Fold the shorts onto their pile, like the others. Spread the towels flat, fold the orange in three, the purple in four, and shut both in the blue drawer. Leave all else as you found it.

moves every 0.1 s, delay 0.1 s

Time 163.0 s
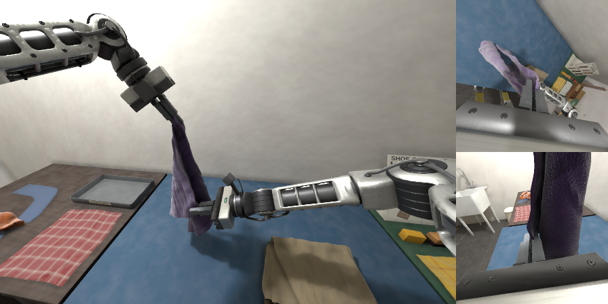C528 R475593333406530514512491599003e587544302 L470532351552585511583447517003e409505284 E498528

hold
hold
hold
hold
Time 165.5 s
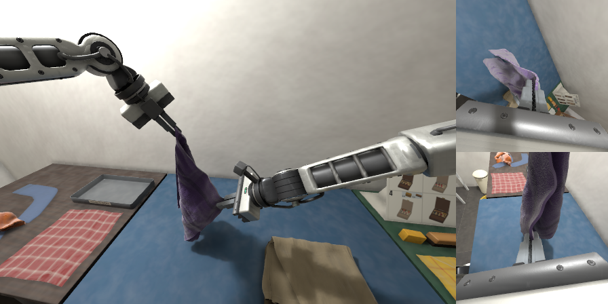C528 R498587334431563534521471594003e594513294 L467540354541582539569444546003e401502275 E498528

R516489507504505489500e496478492 L495508504502489499500
R516489508504506489500e498483493 L496508505502489499500
R515488509504506489500e498486494 L497508505502489498500
R515487511504505489500e499488494 L497508506503489498500
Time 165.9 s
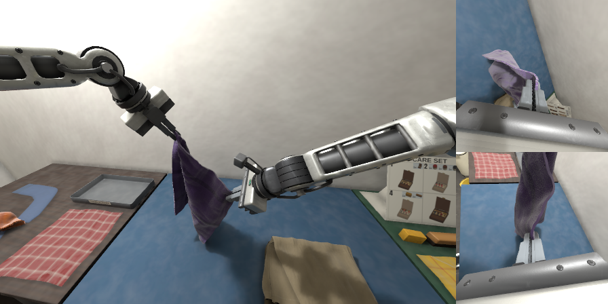C528 R505583337445572543522463590003e593505291 L465544356535580548560441554003e400501274 E498528

R515486512505505489500e500492495 L496509506503489498500
R515486512505506489500e500495497 L496509506502489498500
R514486512505506489500e499497499 L497509507502490498500
R513486513506505489500e498498500 L497508508503490498500
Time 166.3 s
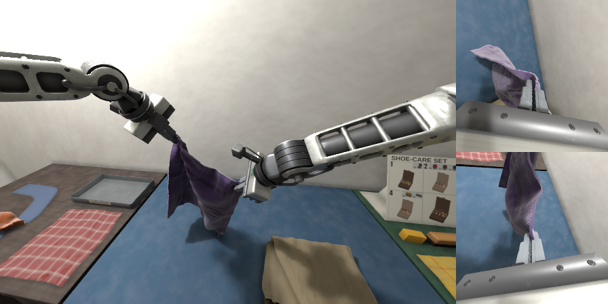C528 R512577342461576552522453585003e593502290 L463548359529578556549438561003e401500273 E498528

R512487514506505489500e496499501 L496509507503490498500e501501502
R511487514506506489500e492495501 L497509507503489497500e499506504
R511487513506506489500 L498510507503489496500e500506505
R510487513506505489500 L498510508503490496500e500506505
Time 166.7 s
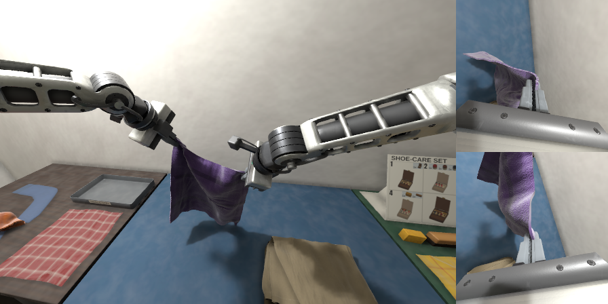C528 R516572347476577560521444580003e591501290 L462551362523574563539434564003e401500274 E498528

R510488514506505489500 L498510508504490496500e500509506
R509488515507505490500 L498510509504490496500e501509507
R509488515507505490500 L498510510503490496500e501510508
R509488515507505490500 L499510510503491496500e500514510
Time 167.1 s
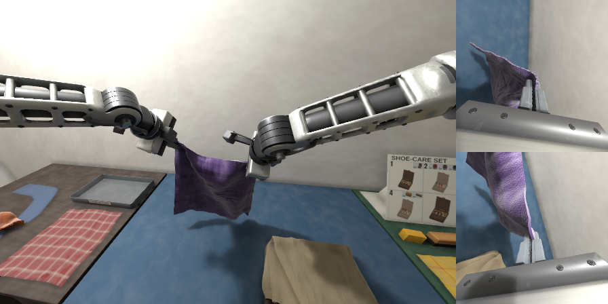C528 R521565354495573569516433572003e583495290 L461556366517569570524428565003e401505278 E498528

R508489515506505490500 L499510509504492496500e500515509
R506491513506504492500 L499508509503493496500e500513507
R504493509505503494500e492500503 L500506507502494497500e501511506
R503495506503502496500e496503504 L500504504502496498500e500509505
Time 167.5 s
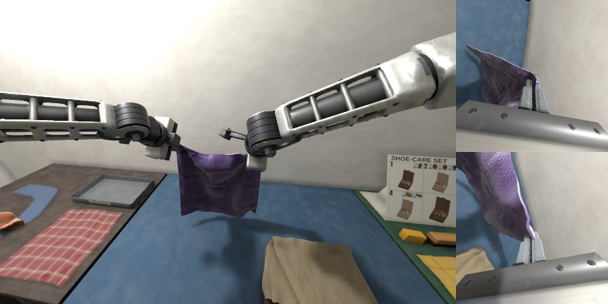C528 R524561360508566575511425565003e578494291 L461560370512565575512424564003e402510281 E498528

R501498504e498503503 L500502502
R500499501501500499500
hold
hold
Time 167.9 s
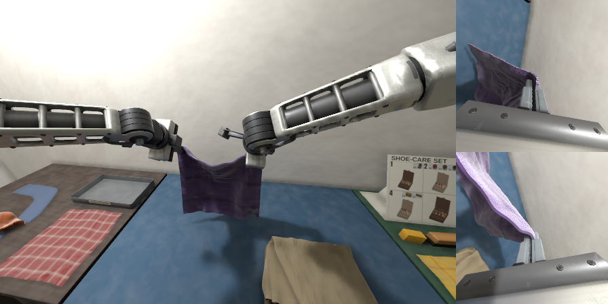C528 R524560361511564576510423564003e577494292 L461561371511564576510423563003e401512282 E498528

hold
hold
hold
hold
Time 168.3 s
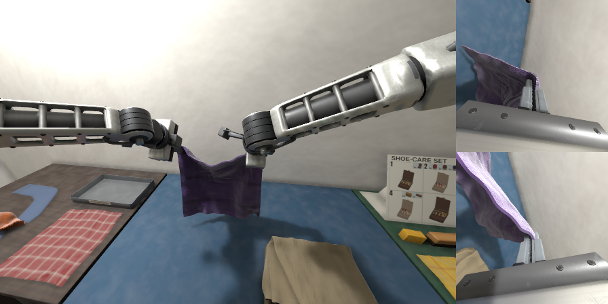C528 R524560361511564576510423563003e577494292 L461561370511564576510423563003e401512282 E498528

hold
hold
hold
hold
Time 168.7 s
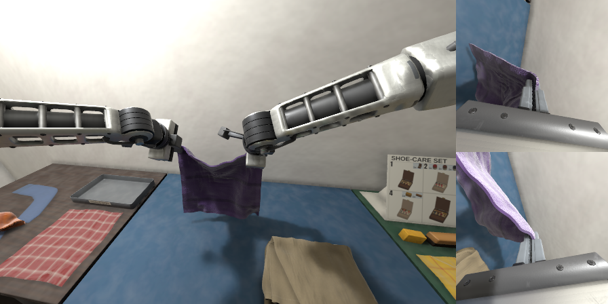C528 R524560361511564576510423564003e577494292 L461561370511564576510423563003e401512282 E498528

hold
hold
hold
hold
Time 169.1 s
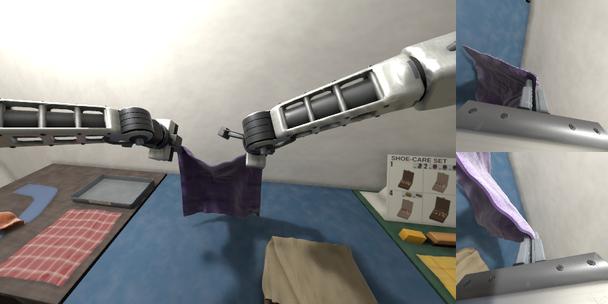C528 R524560361511564576510423564003e577494292 L461561370511564576510423563003e401512282 E498528

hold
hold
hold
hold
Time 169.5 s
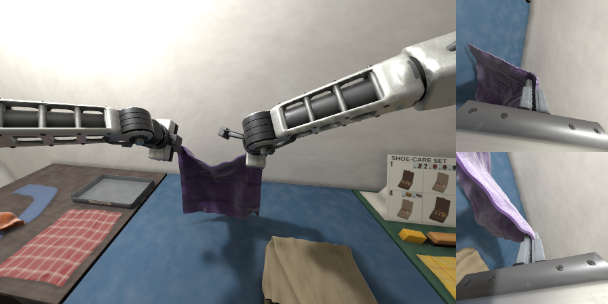C528 R524560361511564576510423564003e577494292 L461561370511564576510423563003e401512282 E498528

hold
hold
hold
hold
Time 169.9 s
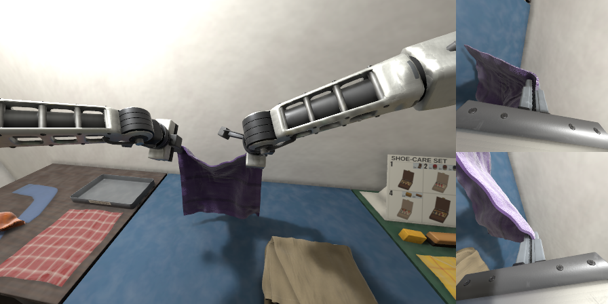C528 R524560361511564576510423564003e577494292 L461561370511564576510423563003e401512282 E498528

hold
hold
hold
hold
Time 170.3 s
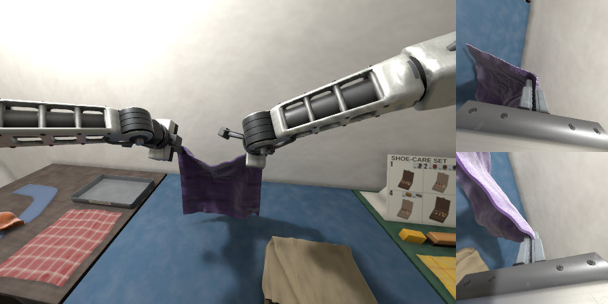C528 R524560361511564576510423564003e577494292 L461561370511564576510423563003e401512282 E498528

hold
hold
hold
B501500498
B504500495
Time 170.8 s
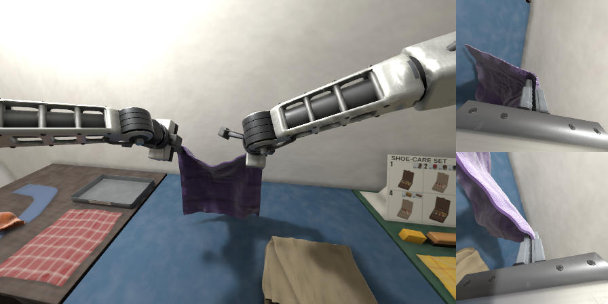C528 R524560361511564576510423564003e577494292 L461561370511564576510423563003e401512282 E498528

B506500493
B504500495
hold
B500500499
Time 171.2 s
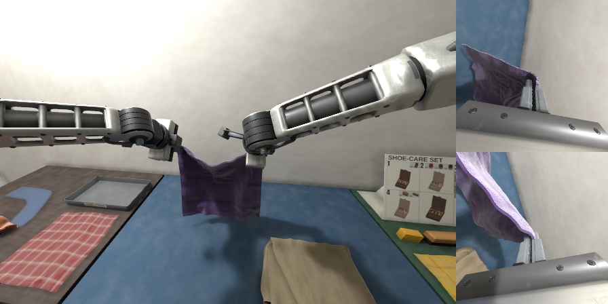C528 R524561361511564576510424564003e577494291 L461561370511564576510424564003e401512281 E498528

B501500498
B502500497
B503500497
B504500496
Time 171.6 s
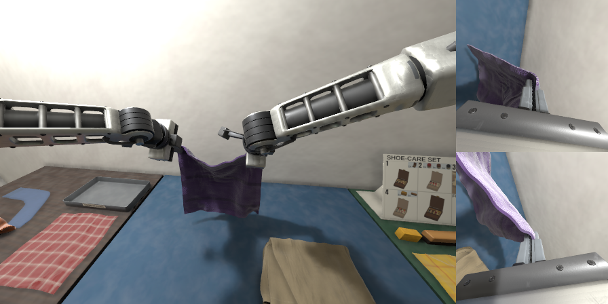C528 R524560361511564576510423564003e577494292 L461561370511564576510423564003e401512282 E498528

B504500495
B504500495
B505500494
B505500494
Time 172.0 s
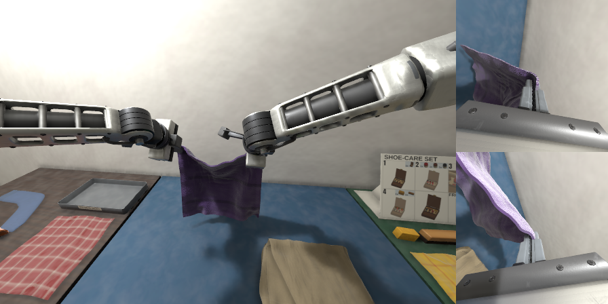C528 R524560361511564576510423564003e578494292 L461561370511564576510423564003e402512282 E498528

B505500493
B505500493
R500500500 B505500493
B505500494
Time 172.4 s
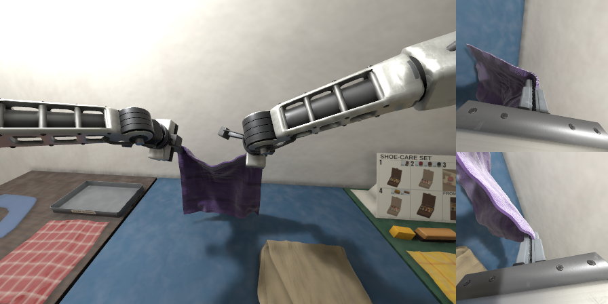C528 R524560361511564576510423564003e578494292 L461561370511564576510423564003e402512282 E498528

B505500494
B495500506
B489500514
B491500512
